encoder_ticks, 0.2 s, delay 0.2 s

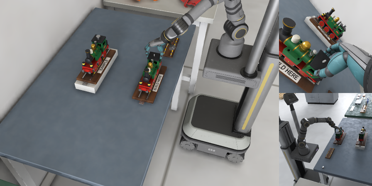R joints -34 16 20 97 -45 51 75, 423 324 139, 2 0 -100, 100 1 2, 54, tips 13 6 105, 20 73 106, 5 73 106. Torso joints 464. Base. Camera 143 1389 1061, 22 -64 -74, -95 -31 -1
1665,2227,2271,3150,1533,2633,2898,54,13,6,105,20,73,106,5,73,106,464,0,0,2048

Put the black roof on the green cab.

1664,2226,2271,3150,1533,2634,2898,64,13,0,105,21,78,106,6,78,106,464,0,0,2048
